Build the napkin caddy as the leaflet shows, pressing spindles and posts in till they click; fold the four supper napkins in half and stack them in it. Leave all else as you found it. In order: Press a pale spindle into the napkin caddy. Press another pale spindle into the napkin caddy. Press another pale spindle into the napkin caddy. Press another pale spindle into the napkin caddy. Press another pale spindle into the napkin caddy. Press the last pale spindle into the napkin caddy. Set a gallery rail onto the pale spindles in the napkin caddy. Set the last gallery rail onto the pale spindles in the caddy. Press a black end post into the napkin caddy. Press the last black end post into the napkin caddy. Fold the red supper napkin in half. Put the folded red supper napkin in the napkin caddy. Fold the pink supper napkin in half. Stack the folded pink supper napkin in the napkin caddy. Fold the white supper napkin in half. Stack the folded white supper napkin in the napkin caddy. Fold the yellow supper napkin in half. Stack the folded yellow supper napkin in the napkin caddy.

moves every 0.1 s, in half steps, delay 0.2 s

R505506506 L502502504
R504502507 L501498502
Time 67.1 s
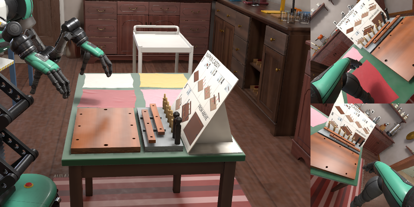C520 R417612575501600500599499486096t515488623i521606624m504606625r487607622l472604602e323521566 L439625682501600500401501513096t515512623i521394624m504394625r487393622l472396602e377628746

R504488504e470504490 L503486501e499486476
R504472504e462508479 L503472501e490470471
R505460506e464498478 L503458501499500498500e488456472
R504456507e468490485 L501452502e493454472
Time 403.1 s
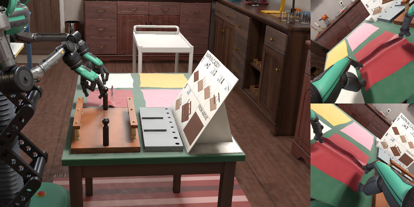C520 R431649680493600504600507502048t514537624i522605624m504594625r490538559l479537555e386611597 L430649729494600495400494498044t512463624i521402627m504405625r490462558l479463555e331599750

R480530501 L482532500i500494498
R494528501i500502499 L493528499
R501522502i500499500 L500520500
Ri500497501 L503512501
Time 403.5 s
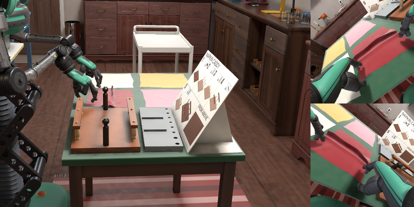C520 R424654679493600504600507502049t514537624i522608624m504594625r490538559l479537555e381612595 L423654729493600495400493498048t512463624i521394624m504405625r490462558l479463555e324596749

Ri500495501
Ri500495501
Ri500496501
Ri499495501 L504506498
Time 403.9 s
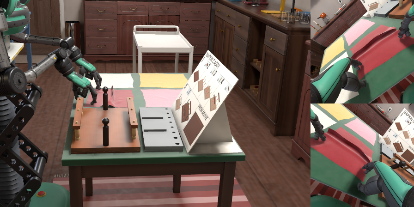C520 R424656680493600504600507502047t514537624i522603625m504594625r490538559l479537555e381612595 L422656729493600495400493498049t512463624i521393624m504405625r490462558l479463555e324597748

R503506501i499495500 L504508498
R503508501
R503510501i500497500 L503508501
R503510501 L503510501
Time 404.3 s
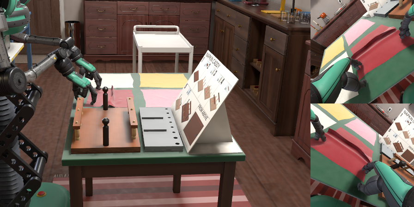C520 R424656680493600504600507502044t514537624i521596625m504594625r490538559l479537555e381612595 L422656729493600495400493498049t512463624i521393624m504405625r490462558l479463555e324597748

L502510499
R503508501 L504510498
R502510499
R500510500 L502510499
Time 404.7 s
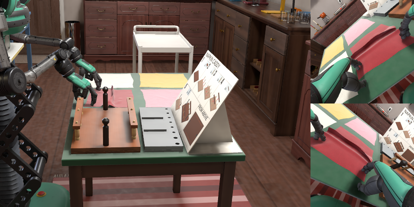C520 R424657680493600504600507502042t514537624i521594626m504594625r490538559l479537555e381612595 L422657729493600495400493498049t512463624i521393624m504405625r490462558l479463555e324597748

R496510502 L498510501
R494510501 L494510501
R491510500 L491510500
R489508501 L488508499m500502501
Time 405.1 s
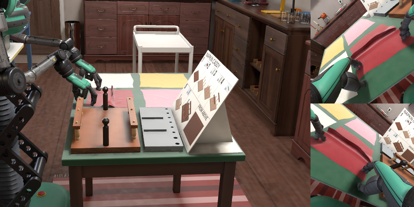C520 R424657680494600504600506502043t514537624i521594626m504595625r490538559l479537555e381612595 L422657729494600495400494498049t512463624i521393624m504405624r490462558l479463555e323597748

R488508499 L488510499
R488510499 L489510501
R489510501 L488510499
R489508501 L488510499
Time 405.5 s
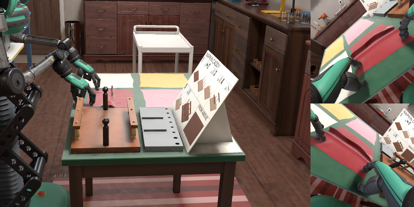C520 R421657679494600504600506503045t514537624i521594626m504599625r490538559l479537555e379612595 L420657729495600495400495498052t512463624i521393624m504399625r490462558l479463555e320595748

R487508500 L488510499
R488510499 L487510500
R488510499 L487510500
R487510500 L488510499
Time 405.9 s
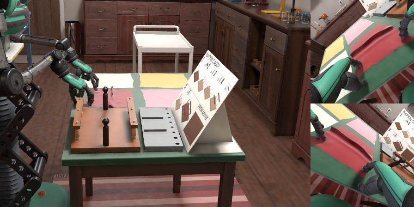C520 R419657679494600504600506503045t514537624i521594626m504600625r490538559l479537555e378612594 L418657729495600495400495498052t512463624i521393624m504399625r490462558l479463555e318594747

R487508500 L489510501
R488510499 L487510502
R488510499 L487510500
R487510500 L488510499
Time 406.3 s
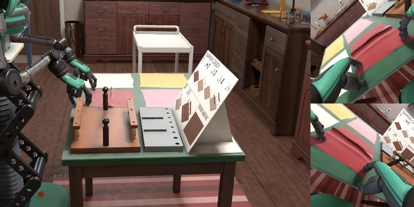C520 R417657679494600505600506503045t514537624i521594626m504600625r490538559l479537555e377613594 L415657729495600495400495498052t512463624i521393624m504399625r490462558l479463555e316593747

R487510500 L488510499
R488510499 L487510500
R488510499 L487510500
R487510500 L488510499
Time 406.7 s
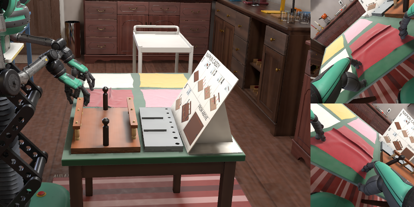C520 R415657679494600504600506503046t514537624i521594626m504601624r490538559l479537555e376613594 L413657729495600495400495498052t512463624i521393624m504399625r490462558l479463555e315592747

R487508500 L489510501
R487510500 L487510502
R488510499 L487510500
R488510499 L488510499
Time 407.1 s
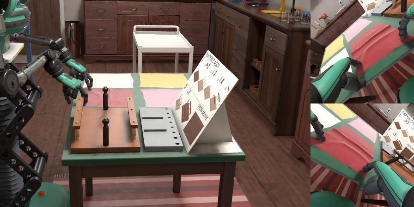C520 R413657679494600504600506502046t514537624i521594626m504601624r490538559l479537555e375613593 L411657729495600495400495498052t512463624i521393624m504399625r490462558l479463555e313590747

hold
hold
L498510501
hold
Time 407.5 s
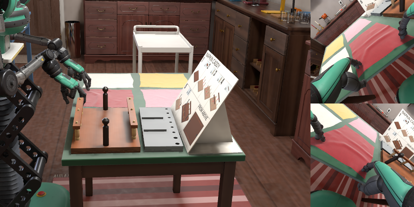C520 R411657679494600504600506502046t514537624i521594626m504601624r490538559l479537555e374613593 L409657729495600495400495498052t512463624i521393624m504399625r490462558l479463555e311589747

R496510500
L496508500
R493510499 L494510501
R491510500 L494510501
R491510500 L493510499
R491508500 L493510499
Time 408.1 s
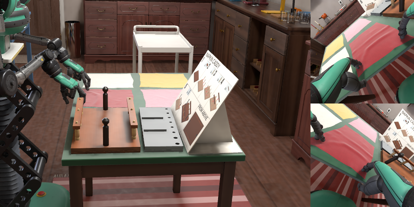C520 R411657679494600504600506502046t514537624i521594626m504601624r490538559l479537555e374613593 L408657729495600495400495498052t512463624i521393624m504399625r490462558l479463555e311589747

R493510499 L493510499
R493510499 L491508500
R493510499
R493510499 L496510500
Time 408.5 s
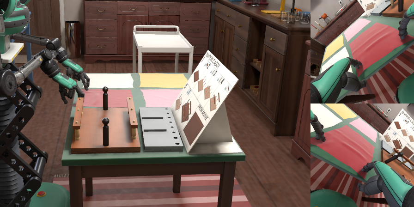C520 R410657679494600505600506502046t514537624i521594626m504601624r490538559l479537555e373613593 L407657729495600495400495498052t512463624i521393624m504399625r490462558l479463555e309588746

L498510501
hold
hold
R499500498 L503502501
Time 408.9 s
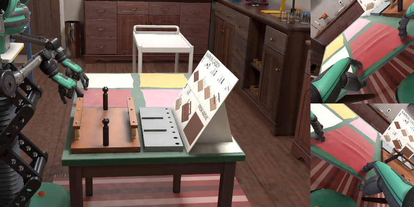C520 R409657679494600505600505502046t514537624i521594626m504601624r490538559l479537555e373613593 L406657729495600495400495498051t512463624i521393624m504400625r490462558l479463555e309587746

R502490499 L507492501
R516482501 L519482502
R530478503500500500500 L532478502501498502500
R546486502499498498500 L547488501500498500500
R555498503 L559498501
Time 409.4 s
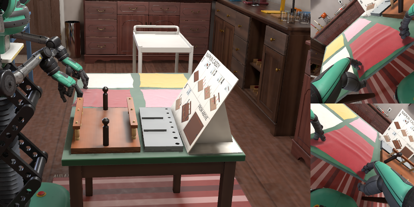C520 R410654679493600504600507502043t514537624i521594626m504595625r490538559l479537555e374613594 L408654729494600495400493497049t512463624i521393624m504405625r490462558l479463555e311589748

R562504502499500498500 L562504502499500498500
R560504503499500498500 L562506502501498497500
R560502503499498498500e521496498 L559504501501498497500
R560504503501498497500 L559504501
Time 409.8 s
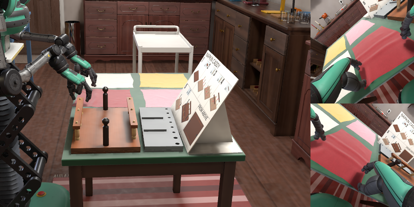C520 R422653679494600504600505503042t514537624i521594626m504595625r490538559l479537555e379612596 L420652730494600495400494497049t512463624i521393624m504405625r490462558l479463555e322596749

R562504502 L561504501498500496500
R559506501501500497500 L559506501
R548514502 L548516502501498497500
R535524502499500498500 L535526502
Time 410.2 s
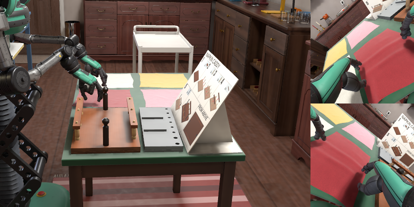C520 R433652680496600504600504504042t514537624i521594626m504595625r490538559l479537555e385611597 L431652730496600495400496496049t512463624i521393624m504405625r490462558l479463555e330600749

R521524503 L521524501
R512520501 L511520499
R504514500
R503508501
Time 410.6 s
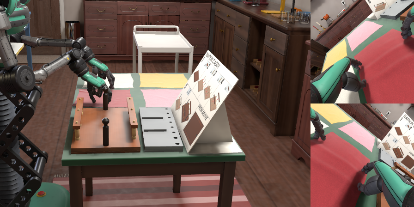C520 R440656680497600504600503504042t514537624i521594626m504595625r490538559l479537555e388611599 L438656730497600496400496495049t512463624i521393624m504405625r490462558l479463555e337603747

hold
hold
hold
hold
L503506501
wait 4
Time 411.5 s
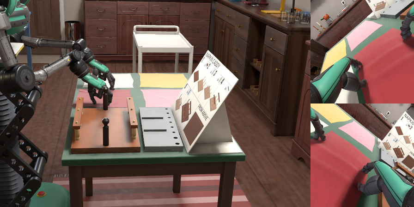C520 R441657680497600504600503504042t514537624i521594626m504595625r490538559l479537555e387611599 L439657730497600496400497495049t512463624i521393624m504405625r490462558l479463555e337603747

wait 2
Li500501500
hold
Li500503501
Li500506501
hold
Li500504501
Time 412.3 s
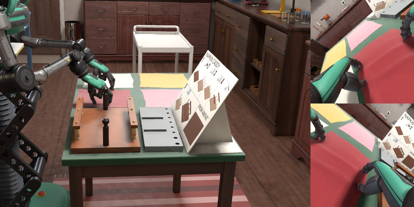C520 R441657680497600504600503504042t514537624i521594626m504595625r490538559l479537555e387611599 L439657730497600496400497495047t512463624i521397625m504405625r490462558l479463555e337603747

Li500506501
hold
Li500503500
Li500503500
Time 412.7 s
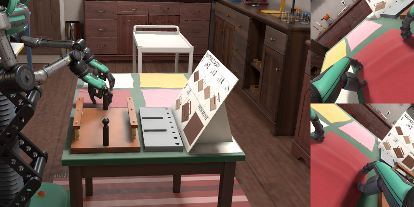C520 R441657680497600504600503504042t514537624i521594626m504595625r490538559l479537555e387611599 L439657730497600496400497495043t512463624i521405626m504405625r490462558l479463555e337603747

hold
Li500503500
hold
R503508501 L504508500499500498500
R505510502 L505512502
R505512502 L505514502501500497500
R505512502 L504514500501500497500
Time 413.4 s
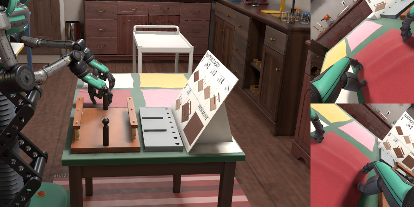C520 R441657680497600504600503504042t514537624i521594626m504595625r490538559l479537555e387611599 L439657730498600495400498495040t512463624i521409626m504405625r490462558l479463555e337603747

R504512500
L503510501
hold
L503512501
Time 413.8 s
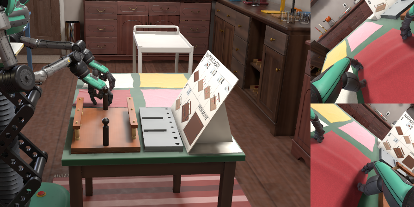C520 R441658680498600504600502504042t514537624i521594626m504593625r490538559l479537555e388611599 L439658730500600496400500495040t512463624i521409626m504407625r490462558l479463555e337603746

R503512501
hold
L503510501t501498498
R503510501 Lt502498498
hold
L503512501t500501501
Lt499502502
Lt498502502
hold
Lt499501500
Lt500501499
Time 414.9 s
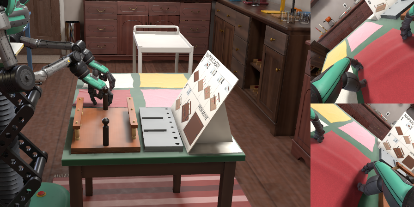C520 R441658680498600504600502504042t514537624i521594626m503593625r490538559l479537555e388611599 L439658730500600496400500495039t513462624i521409626m504407625r490462558l479463555e337603746

Lt500500498
R503512501500498500500 Lt500501500
L503510501
Lt499501501
L503512501
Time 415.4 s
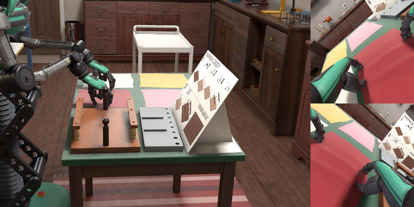C520 R441658680499600504600501505042t514537624i521594626m503593625r490538559l479537555e387611599 L439658730501600496400500495040t513463623i521409626m504407625r490462558l479463555e336603746

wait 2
Ri500487501m501488501
Ri501484501m500491502
R503510501i502485500m499489501
R500512500500500504500i502487499m500488500 Lt501497499
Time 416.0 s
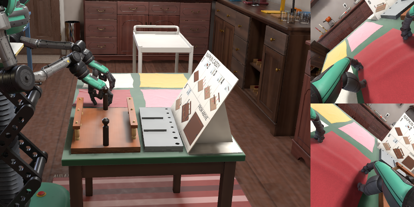C520 R442658680499600504600500505035t514537624i521583626m503591626r490538559l479537555e388611599 L440658730501600496400500495040t512463624i521409626m504407625r490462558l479463555e337603746

Ri500488499m500487500 Lt502494498
Ri500490500m500488500 Lt502495499
Ri499490499m500488500 Lt500501501
Ri499490499m500488500 Lt499504502
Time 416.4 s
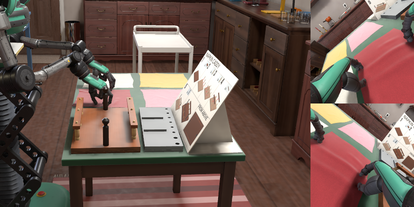C520 R442658680499600504600501505025t514537624i522568626m503585626r490538559l479537555e388611599 L440658730501600496400500495035t514459622i521409626m504407625r490462558l479463555e337603746

Ri499489498m501488500 Lt498504501
Ri499489497m501488499
Ri499489497m501487499
Rm500487498
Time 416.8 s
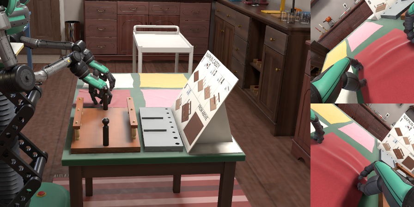C520 R442657680499600504600501505015t514537624i521555624m503580627r490538559l479537555e388611599 L440658730501600496400500495038t513461624i521409626m504408625r490462558l479463555e337603746

Rm500488499
Rm500488498
Rm501489498
Rm501489498
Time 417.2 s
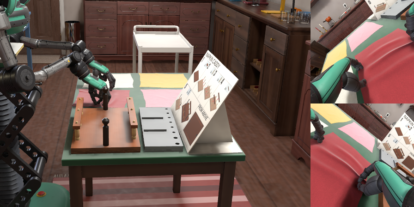C520 R442658680499600504600501505008t514536624i521548622m503572626r490538559l479537555e388611599 L440658730501600496400500495038t512462624i521409626m504408625r490462558l479463555e337603746

Rm501489498
Rm500489497
Rm500489496
hold
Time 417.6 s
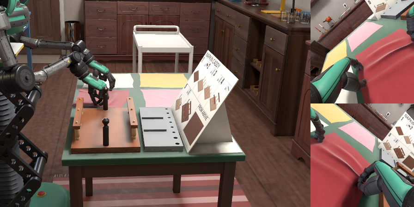C520 R441658680498600504600502505001t514537624i521548622m504558623r490538559l479537555e388611599 L440658730501600496400500495038t512462624i521409626m504407625r490462558l479463555e336603746

hold
Rm501495498
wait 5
Li500506500m500493501
Li500516500m500486499
Li503507502
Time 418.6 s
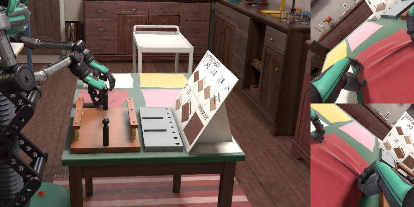C520 R442658680498600504600502505000t514537624i521547622m504553622r490538559l479537555e388611599 L440658730501600496400500495038t512462624i521409626m504407625r490462558l479463555e337603746

Li502510501
Li501511500m500493500
Li500513499m500495500
Li500513499m500496500
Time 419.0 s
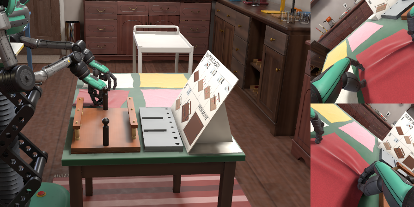C520 R442658680498600504600502505000t514537624i521547622m504553622r490538559l479537555e388611599 L440658730501600496400501495041t512463624i522419627m504394624r490462558l479463555e337603746

Li500512499m500498500
Li500512499
Li499512499
Li499512498
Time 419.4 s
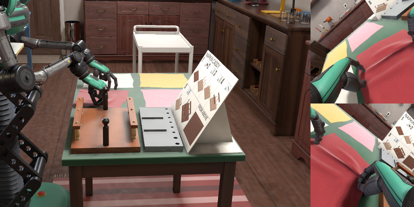C520 R442658680498600504600502505000t514537624i520547622m504553622r490538559l479537555e388611599 L440658730501600496400501495041t512463624i523424627m504389624r490462558l479463555e337603746

Li499513498
Li499513498
hold
Li499512498
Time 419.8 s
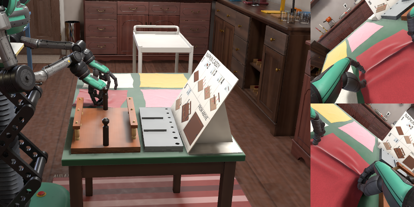C520 R442658680498600504600502505000t514537624i520547622m504553622r490538559l479537555e388611599 L440658730501600496400501495038t512463624i522430627m504389624r490462558l479463555e337603746

Li499512497
Li499513497
Li499512497
Li499511497
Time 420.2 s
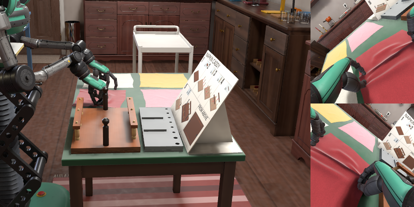C520 R442658680498600504600502505000t514537624i520547622m504553622r490538559l479537555e388611599 L440658730501600496400500495035t512463624i521438626m504389624r490462558l479463555e337603746

Lt501498499
Lt502497499
Lt503495498
Lt504494498
Lt505492497
Lt501498500
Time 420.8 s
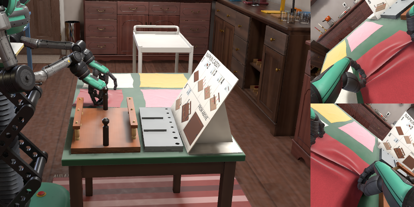C520 R442658680498600504600502505000t514537624i520547622m504553622r490538559l479537555e388611599 L440658730500600496400500495028t513461623i521448623m504389624r490462558l479463555e337603746

Lt499501501
Lt499502501
Lt499503502
Lt500503501
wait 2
Lt501502500i500494502m500493499
Lt501502499i500493500m501484494
Lt502502499i499491501m501484494
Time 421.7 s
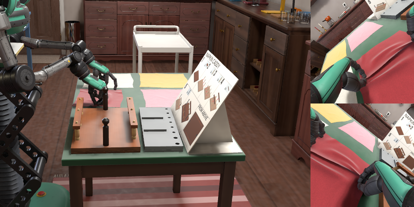C520 R442658680498600504600502505000t514537624i520547622m504553622r490538559l479537555e388611599 L440658730500600496400500495029t513461623i521447624m504387624r490462558l479463555e337603746

Lt502501499i500486503m500487494
Lt502500500i500484504m500492497
L504508503t499500502m500494498
Lt497501502i500484503m500495498
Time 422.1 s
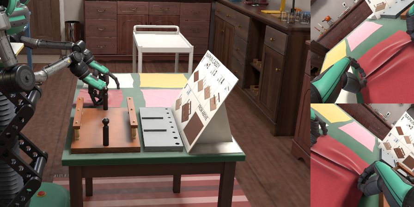C520 R442658680498600504600502505000t514537624i520547622m504553622r490538559l479537555e388611599 L439658730500600496400499495041t515462622i520442624m504370618r490462558l479463555e337603746

Li500485503m500495498
Li500485502m500495498
Li500485502
hold
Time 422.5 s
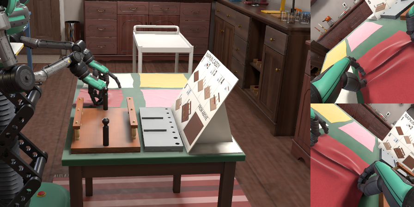C520 R441658680498600504600502505000t514537624i521547622m504553622r490538559l479537555e388611599 L439658730500600496400500496048t513463624i520437626m504361614r490462558l479463555e337603746

Li500485502
hold
Rm500508503
Rm500509501
Rm500510502 Li501486501
Rm500511502
